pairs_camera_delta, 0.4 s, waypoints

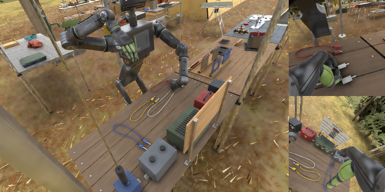R -84 -226 831, 11 75 65, 71 40 -58, 96, tips 15 -12 123, 21 106 124, 4 106 125, -13 107 122, -28 104 102. L 292 -83 1329, 40 41 82, 77 34 -54, 0, tips 18 -36 106, 18 -57 107, 6 -43 74, -10 -40 66, -21 -39 59. Base. Camera 827, -11 -75 -65

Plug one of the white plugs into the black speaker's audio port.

R: position x=+0 y=+0 z=+0 | L: position x=+1 y=+2 z=+2 rotation rx=+0.1 ry=+0.0 rz=-0.1 thumb thumb_x=+1 thumb_y=-9 thumb_z=-5 index index_x=+2 index_y=+10 index_z=-5 middle middle_x=+0 middle_y=+0 middle_z=-3 ring ring_x=+0 ring_y=+0 ring_z=-3 little little_x=+0 little_y=+0 little_z=-3 | base forward=+0 left=+0 turn_left=+0.0
